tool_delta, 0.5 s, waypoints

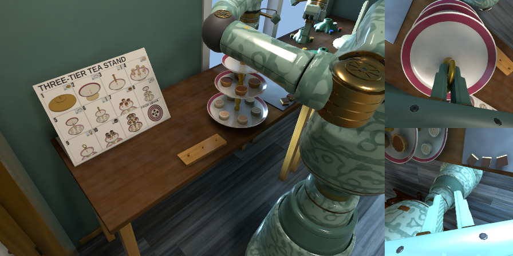R 423 458 1003, -21 91 -37, 46 42 78, 18. L 183 460 903, 0 100 0, -45 0 -89, 7. Base. Camera 752, 0 67 74, 100 0 0

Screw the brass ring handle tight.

R500500500 L500500501500500637493 B500500500
